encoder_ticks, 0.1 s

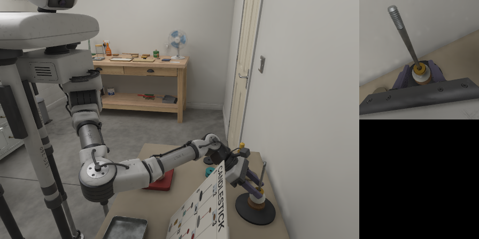R joints 63 75 -94 106 23 -66 -109, 886 -121 94, 79 -23 -57, -28 -96 1, 48. Torso joints 666. Base. Camera 695 -685 617, -13 89 -44, 99 14 0
2768,2899,975,3260,2312,1297,809,48,666,0,0,2048

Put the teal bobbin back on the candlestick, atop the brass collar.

2774,2899,975,3271,2312,1291,810,48,666,0,0,2048
